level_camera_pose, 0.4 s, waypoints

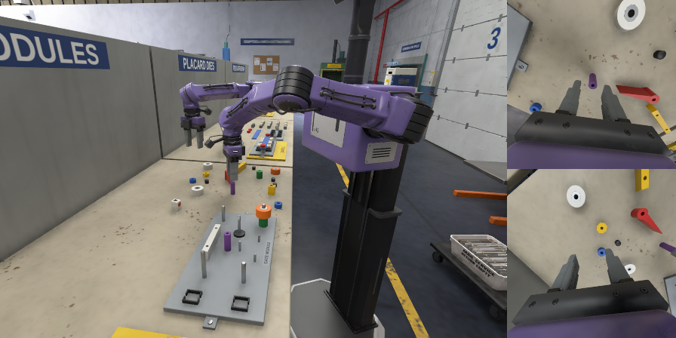R -251 295 1080, 0 100 -1, 89 0 -45, 50. L -74 365 907, 0 100 0, -32 0 95, 40. Base. Camera 1307, 1 35 94, 100 -2 0
R437574520500600499589500455050 L481591477500600500468500595040 B500500500

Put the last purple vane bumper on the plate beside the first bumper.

R437574520500600500590500455050 L482591478499600500468500595040
